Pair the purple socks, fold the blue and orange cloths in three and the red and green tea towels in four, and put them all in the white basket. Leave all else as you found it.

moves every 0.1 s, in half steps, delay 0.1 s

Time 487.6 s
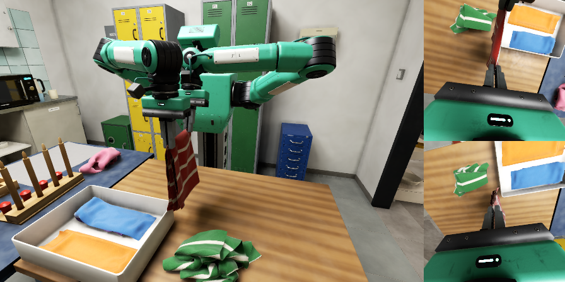C522 R470550371499600495404500529005e411493446 L479551402491595469404500528004e578495414

R462490459491500503500 L465492459491500503500
R461494461491500503500 L464494461e468498493
R461496461493500503500 L461496461493502503500
R461498461494500501500 L458496462492502502500
R460500463493500503500 L460498463492500502500
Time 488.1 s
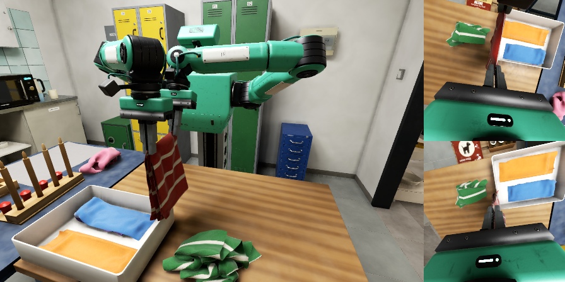C522 R460549359496599489404500528005e412496445 L469550391489592463404500528004e569494411

R457500463493500503500 L460500463493500503500
R457500463492500502500 L459500464493500503500
R460502463492500502500 L460502463494500501500
R462506464493500503500 L462504464493502503500e461506493
R468516466 L467516467
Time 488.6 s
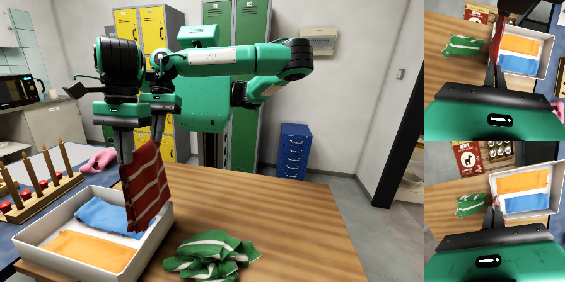C522 R449549348495598483404500528005e413500443 L459550379488590459404500527004e560496409

R475530473497500501500 L475528473497500501500
R484542481 L485542483
R488548492 L490546493
R496544499 L496542499
R498536503 L498536503
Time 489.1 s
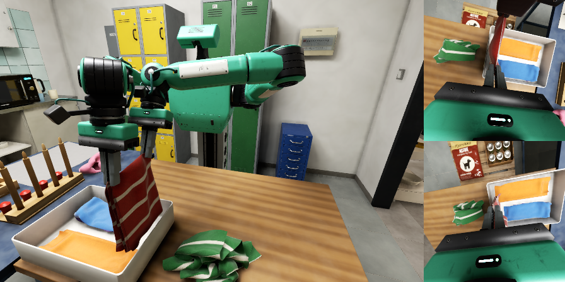C522 R445560342495598482404500528005e415507440 L454560374488590457404500527004e554501406

R499528504 L499526504
R499520504 L499518504
hold
hold
R499498504
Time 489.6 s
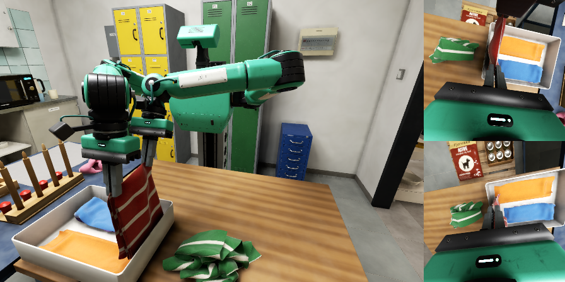C522 R444565342495598482404500528005e413510439 L454566374488589457404500527004e553504405

L501498503
L501498503
hold
hold
hold
R495504504 L497504505e493498500
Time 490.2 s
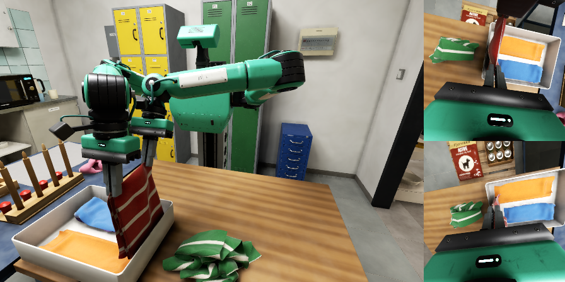C522 R444565342495598482404500528005e413510439 L454566374487589457404500528004e553504405

R491510506 L491510506
R485518507 L485516507498500499500
R483524508498498499500 L483522508
R480528508498498496500 L480524508499500497500
R476526510499500494500 L477524509498498496500
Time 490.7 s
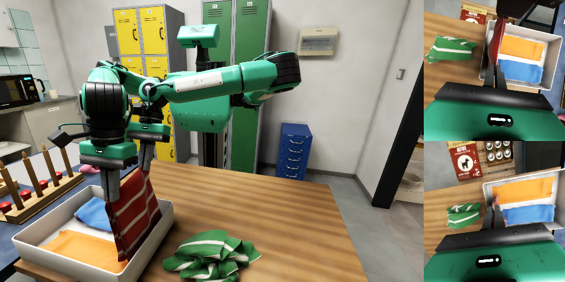C522 R441571343496598481404501528005e407511440 L450571375488589457404501527004e549505405

R470522511499500494500 L472520512498498496500
R467518513498498496500 L468516514498498496500
R465518515498498496500 L465514515499498494500
R467518513499500494500 L465516515499498494500
R466518511500500493500e474512506 L465516512501498496500e451508505
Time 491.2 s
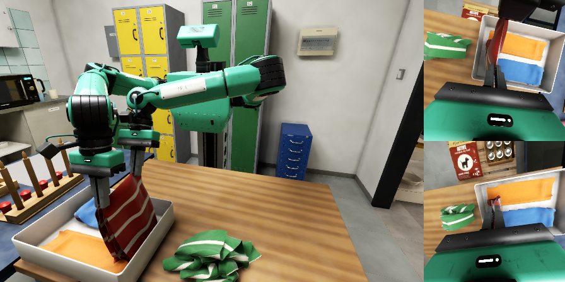C522 R433576346500598480404505527005e398512442 L443575377493589456403505525004e540507404

R468518512500498493500 L468516512501498496500
R467518513501498496500 L468516512501498496500
R467520513501500496500 L468518512499498494500
R468520512499500494500 L468518512
R468520512 L469520513501500496500
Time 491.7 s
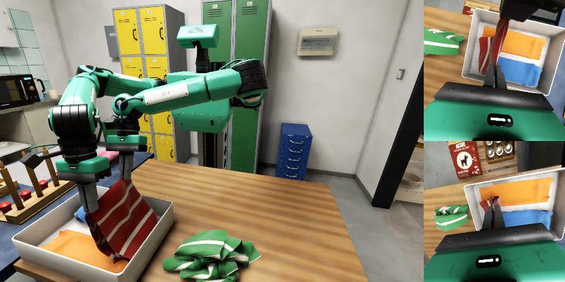C522 R424582348505598481404510527005e389514445 L433581380498590456403509523004e527509406

R469520513499498497500 L469520513501498496500
R468520512501498496500 L469520513498498496500
R470522511499500494500 L469520513498498496500
R470522511499500494500 L470520511e453516511
R470522511 L470520511501500496500
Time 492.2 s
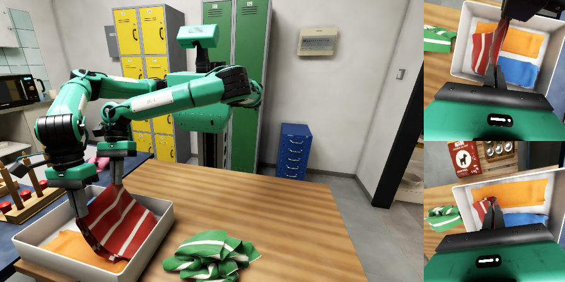C522 R416588351509598481404514526005e381518448 L425587382502590456403513521004e516514408

R469520510499498497500 L470520511501500496500
R470524511501498496500 L470522511499498497500
R470524511499500494500 L470522511499498497500
R472522510498500496500 L472520512498498496500
R470520511498500496500 L473520511499498494500
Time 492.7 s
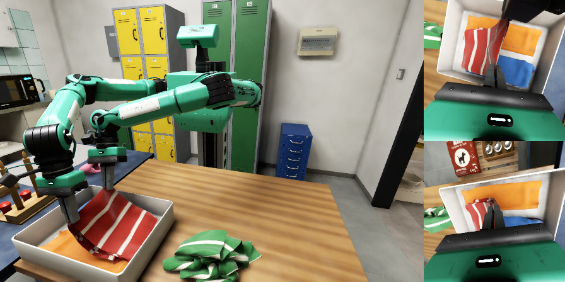C522 R407595353513597481405518525005e374522452 L416593385506590456403516520004e505519411

R473522511501500496500 L473522511
R473526511501500496500 L473522511499500497500
R474526509499498497500 L473524511499498497500
R474526509498498496500 L476524510501498496500e456524525
R476528510499500494500 L476526510499498494500
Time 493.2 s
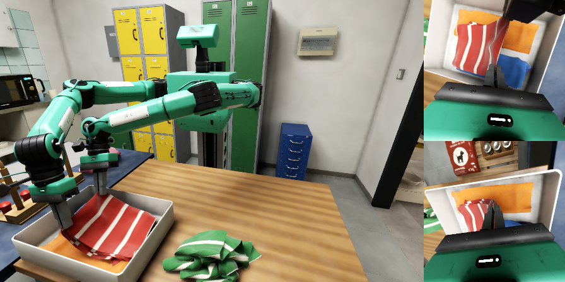C522 R399602356517597481405522524005e369527455 L408600387510589456404520518004e494525416

R476528510499500494500 L477528509499498494500
R477530509499500494500 L479528510499498494500
R481530506499500494500 L482528509499498494500
R485528507499498494500 L483524508e470546523
R487522505 L488522506499500497500
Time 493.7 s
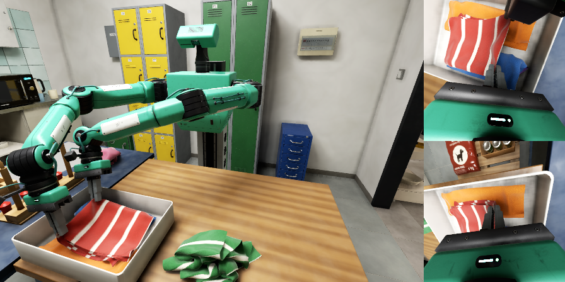C522 R393611358523595481407527524005e365533457 L402608389516588456405525516004e484532423

R491516506499500497500 L493516507499500497500e486564513
R497510505 L497510505499498497500e495574511
R499504502 Le497552508
hold
hold
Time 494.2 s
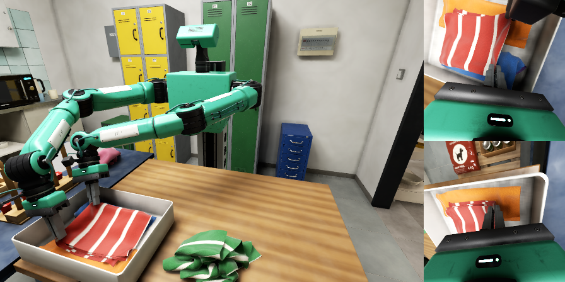C522 R391614358525595481407529523005e364537458 L400611390518588456405527516004e482545426

hold
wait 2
L504498501
L506496502
L506496502
hold
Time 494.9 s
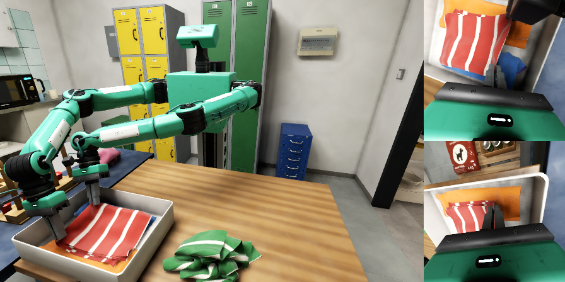C522 R391614358524595480407529524005e364537458 L400611390518588456405527516004e482546425

hold
R501498503 L503498502
R498500503
R496500502 L503500502
R496502502
R495504504 L503500502
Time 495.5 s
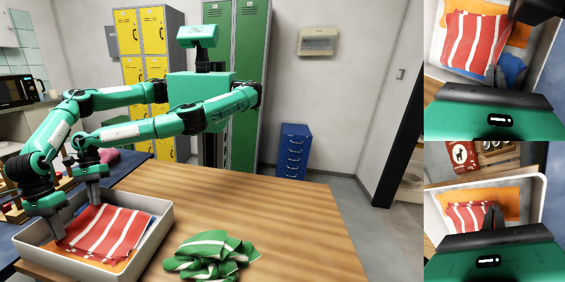C522 R390615358525595481407529523005e363537458 L400611389518588456405527516004e482546425

R494504505 L502500504
R494502505
R495502504
R496502502 L503498502
hold
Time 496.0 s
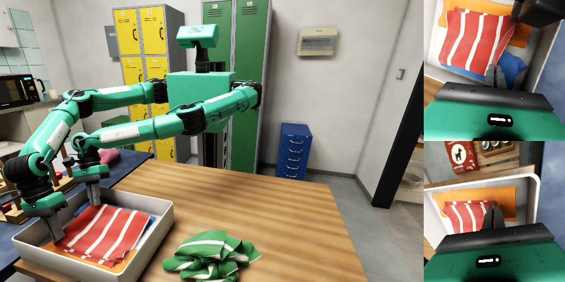C522 R388616359525595481407529523005e363538459 L400612390518588456405527516004e482546425

L503498502
R500498500
hold
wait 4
R502496501500500500524 L502496504500500500524
R499496502 L502494504
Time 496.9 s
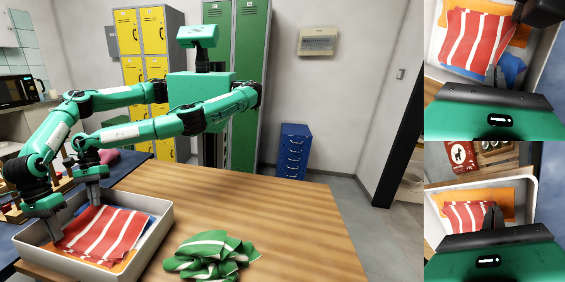C522 R388616359525595481407529524005e363538459 L400612389518588456405527516004e482546425

R499494502 L501490503
R499492504 L502490501e494508505
R499490504 L501488503e495518507
R498490503 L501488503e495524507
R498490503 L501490503e494524508
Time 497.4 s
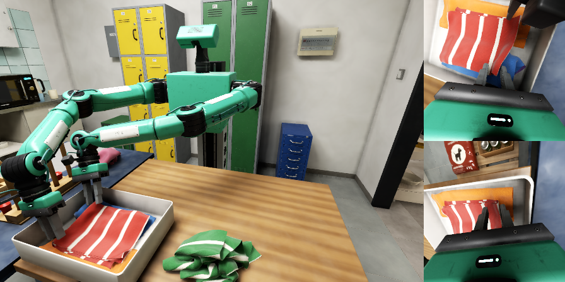C522 R387615359525595481407529523029e362538460 L399610390518588456405527516028e482547426

R498492503 L501494503e496528509
R501492503 L502492501e494520508
hold
hold
R502496501
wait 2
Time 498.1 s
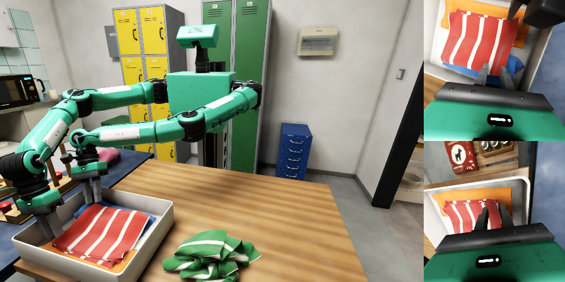C522 R386614360525595481407529524029e362537460 L399609390518588456405527516028e482552426

hold
hold
R503496502
R506496502
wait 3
R501486503 L502488501501502503500
R498474503 L503478502502502504500
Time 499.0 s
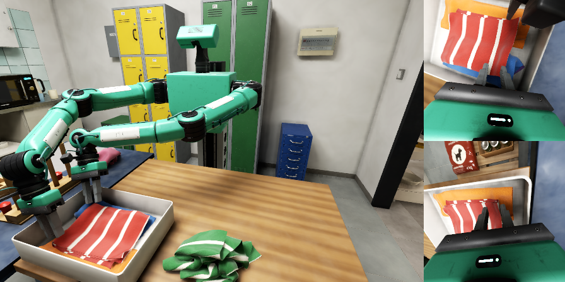C522 R386614359525595481407529524029e362537460 L399609390518588456405527516028e482552426

R498458503 L508466503504504508500
R499448504 L511460502506504509500
R501438506499496502500e500470500 L519452501505502511500
R502434508499494504500e502460501 L525450503502500511500
R502432511498494506500e497464508 L535448502499500512500
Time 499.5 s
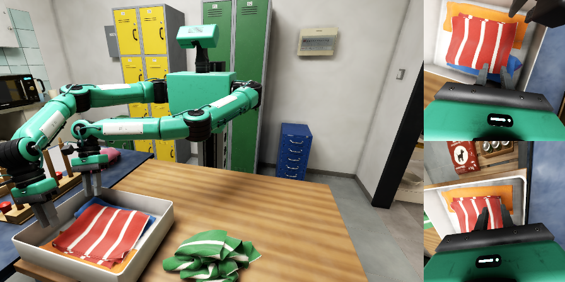C522 R385603360525595481407529523029e360531461 L401601390510591459404520519028e488549420

R504434515498494506500e495470507 L543448505499500512500
R506440516498494506500e496472509 L549454507501498513500
R509444516499494504500 L550458505502498511500
R509456516499494504500 L547466506502500508500
R507464515 L540470506500500507500
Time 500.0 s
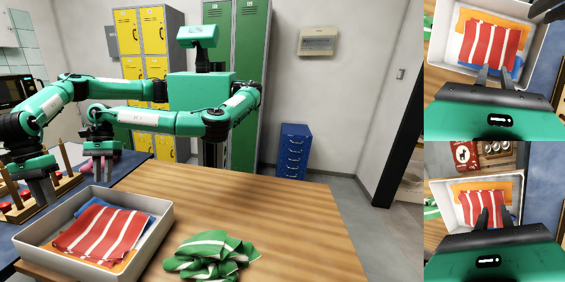C522 R386587363521596480404524517029e358521465 L411588391501591459402509518028e504547410

R506474512499496502500 L531480504
R506482509 L524486504501500503500
L513492502
R503494502 L507496500
hold
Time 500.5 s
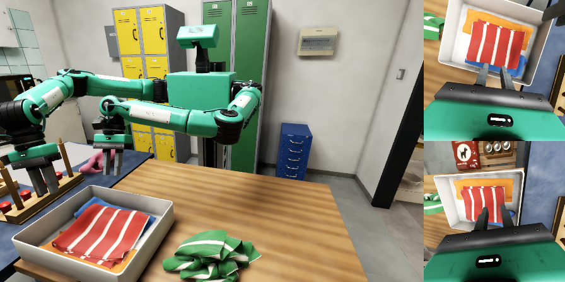C522 R387581366520596480404523514029e357518467 L418583392497591459402505519028e512546407

hold
R504494505499498502518 L519494501499498502508e516498494
R505492511499496502500 L536490498497496505500e535500488
R510486517497494501500 L557488495497494508500e557500481
R511484522496492502500 L572486494496494509500e571504478
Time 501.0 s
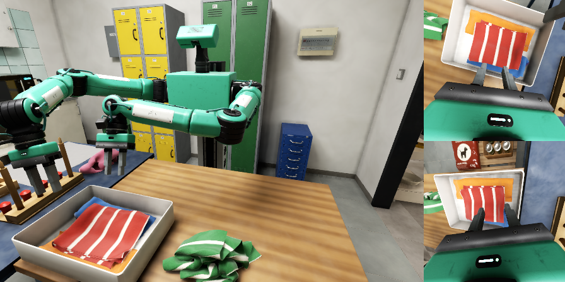C522 R387580367520596480403523512047e355517469 L423582391495591458401503517036e520546404

R513482526494492501500 L586484491494492513500
R517480529494490501500 L592484490494492513500
R519480532494490501500 L596488488494492513500
R521484534494488501500 L597490489494490515500
R521488536496488499500 L597494489495490518500e609516500
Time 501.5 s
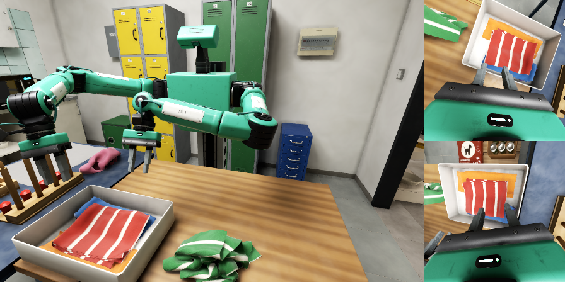C522 R391576373521595477402522504047e352515474 L443579389489587453401493511036e540548401

R523488538496486499500 L594496487494490520500e612514507
R524488539493484500500 L591500488495490525500
R527490538491482499500 L590504489497490529500
R529492539491482499500 L590506489497490532500
R531494543491482499500 L588508488496490534500
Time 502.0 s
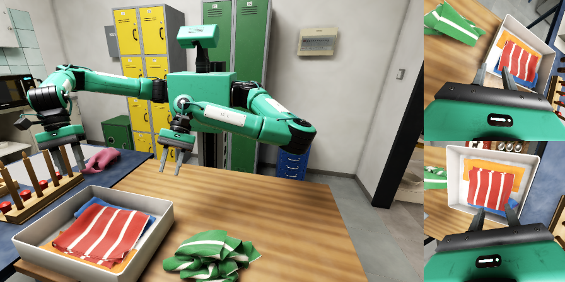C522 R396574382524594474403522489047e346514482 L468579385476581447404472502036e571555404

R534494543491482499500e486498524 L587510487496488534500e629528560
R535492544491482499500 L584512487495488533500e622520567
R537492545492482497500 L582514486495490533500e618516576
R539496546492482497500 L578516486496490534500e611512582
R543496547491482499500 L573514485496490534500e600504584
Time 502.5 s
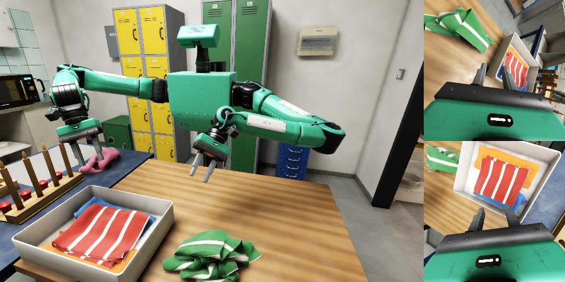C522 R406573395531591471407522470047e341514491 L493582381456567440419442494036e611562425

R546496549489482498500 L566516485496492534500e587498582
R552500551483480496500 L563524485499494536500e577490582
R559504552476478493500 L562530484502498536500e569482579
R567508554474478492500 L561536482503500534500
R573510555474478492500 L560538480505500535500
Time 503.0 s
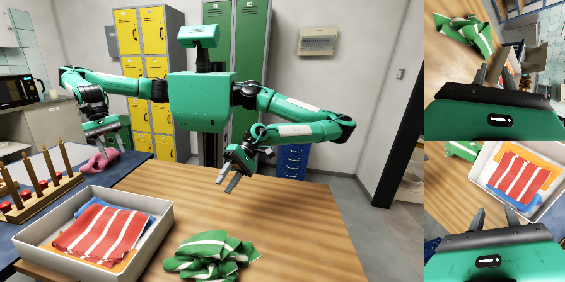C522 R418573406538586465414519452047e338516497 L508588377443552437439421490036e628559443

R579514554474478492500 L551540479504500537500
R582516554475480490500 L538540480502500536500
R584518548474480489500e500522490 L521538480503500531500
R584520543474482489500e506524477 L508534481503500527500
R586522537472484488500 L498532479504500519500
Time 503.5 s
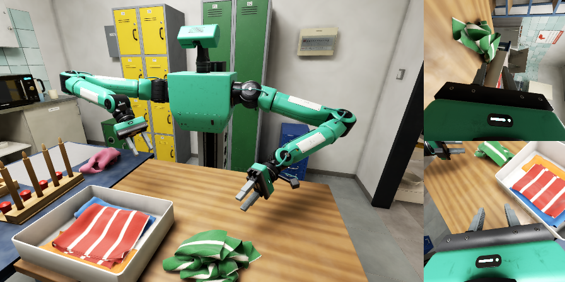C522 R442577421554570453428510432047e336523497 L520600371429532438469406487036e635563457

R587524533473486486500 L491530477503500514500
R576522528476488486500 L485522480502500511500
R563520521479490488500 L483516486502502508500
R547516516484492491500 L484508489501500506500
R534510511489494495500 L486504493499500504500
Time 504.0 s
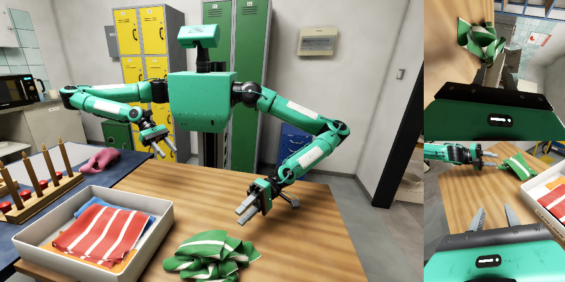C522 R460583428565555447436502423047e339539490 L518606366425526439479403485036e631571455

R515504506493498495500
R505502503
hold
L499498502
hold
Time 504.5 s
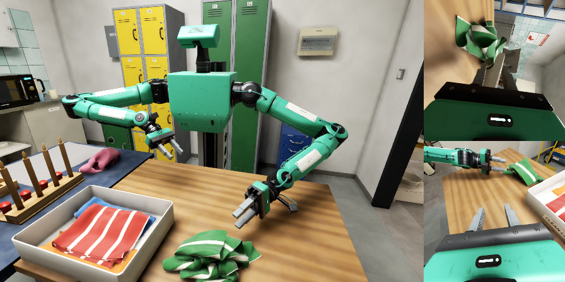C522 R465585429568550446438501422047e340547488 L516607365424524439481403485036e630574454

hold
L499498502
R496500502 L496498502
hold
hold
hold
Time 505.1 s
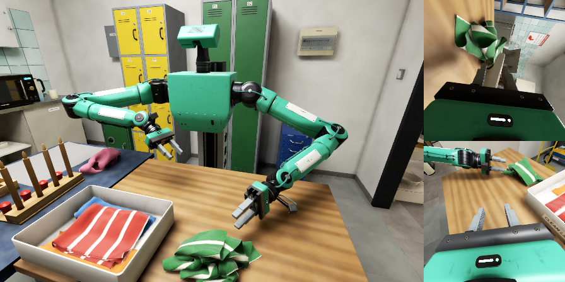C522 R464585429568550446438500422047e340547489 L516607364424524439481403485036e629574454

L497498501
L492496497
L490496493
L487496491
L484494489
L481496489
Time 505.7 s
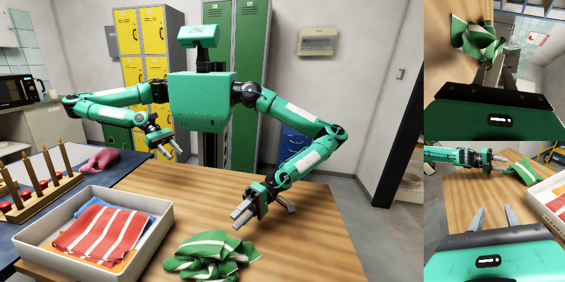C522 R464585429568550446438501422047e340547489 L514607363424524439481403485036e628574452

L482496488
L482496488
L482496488
L481496489
L479494488
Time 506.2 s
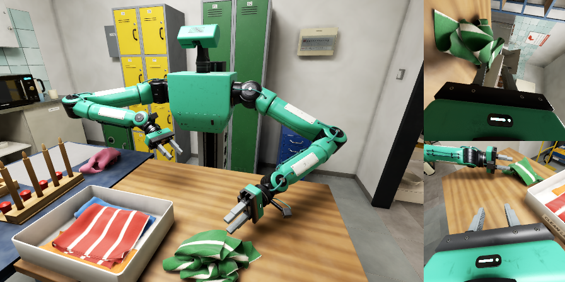C522 R464585429568550446438501422047e340547489 L509606358424524439481403485036e623576446

L482492488
L485492490
L488492492
L491492496
L494492498
